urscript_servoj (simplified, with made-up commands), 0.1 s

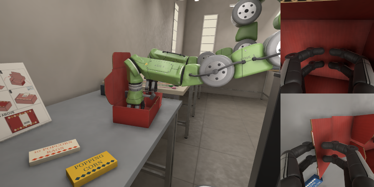R joints 12 -9 67 41 63 -127 -51, 517 -218 41, 2 30 -95, 5 95 30, 1, tips 19 -22 131, 18 -5 126, -18 -5 126, -18 -21 130. L joints -15 2 53 42 46 -114 -40, 533 41 -2, 1 -15 -99, 5 99 -15, 9, tips 18 11 126, 18 -14 129, -18 -14 130, -18 10 126. Torso joints 682. Base. Camera 344 706 300, 24 -94 -25, -97 -25 2
right: servoj([0.2168, -0.1506, 1.1757, 0.7095, 1.0935, -2.2152, -0.8900])
right: rq_move(254)
right: set_thumb([0.019, -0.022, 0.131])
right: set_index([0.018, -0.005, 0.126])
right: set_middle([-0.018, -0.005, 0.126])
right: set_ring([-0.018, -0.021, 0.130])
left: servoj([-0.2574, 0.0277, 0.9190, 0.7243, 0.8010, -1.9949, -0.6937])
left: rq_move(237)
left: set_thumb([0.018, 0.011, 0.126])
left: set_index([0.018, -0.014, 0.129])
left: set_middle([-0.018, -0.014, 0.130])
left: set_ring([-0.018, 0.010, 0.126])
set_torso([0.682])
set_base([0.000, 0.000, 0.0000])

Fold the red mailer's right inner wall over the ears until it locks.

right: servoj([0.2151, -0.1394, 1.1717, 0.7032, 1.0860, -2.2185, -0.8880])
right: rq_move(255)
right: set_thumb([0.018, -0.012, 0.125])
right: set_index([0.018, -0.017, 0.118])
right: set_middle([-0.018, -0.017, 0.118])
right: set_ring([-0.018, -0.003, 0.120])
left: servoj([-0.2406, 0.0343, 0.8767, 0.7165, 0.8087, -1.9496, -0.7401])
left: rq_move(227)
left: set_thumb([0.018, 0.015, 0.130])
left: set_index([0.018, -0.015, 0.130])
left: set_middle([-0.018, -0.015, 0.131])
left: set_ring([-0.018, 0.016, 0.130])
set_torso([0.680])
set_base([0.000, 0.000, -0.0007])
